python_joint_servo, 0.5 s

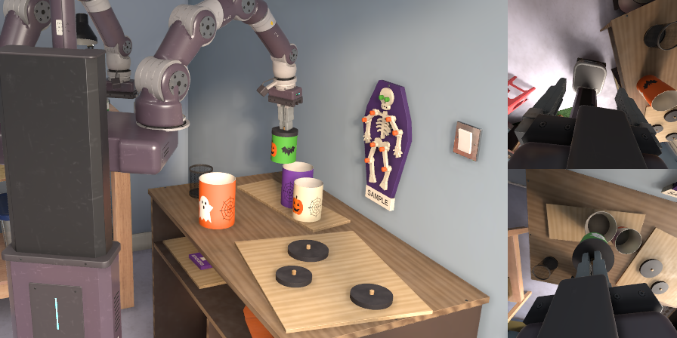R joints 34 40 20 72 0 40 0, 486 -473 269, 11 -7 -99, -56 -83 0, 9. L joints -25 27 19 101 0 33 25, 413 22 274, 0 0 -100, 0 -100 0, 94. Torso joints 839. Base. Camera -1471 -548 807, 94 8 -33, 10 -99 3
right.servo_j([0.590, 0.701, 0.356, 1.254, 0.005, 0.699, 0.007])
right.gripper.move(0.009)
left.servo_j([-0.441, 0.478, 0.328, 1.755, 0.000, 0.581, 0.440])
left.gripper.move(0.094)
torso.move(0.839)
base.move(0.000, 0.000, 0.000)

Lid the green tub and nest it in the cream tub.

right.servo_j([0.804, 0.701, 0.382, 1.275, -0.003, 0.654, 0.012])
right.gripper.move(0.000)
left.servo_j([-0.439, 0.480, 0.328, 1.754, 0.000, 0.581, 0.439])
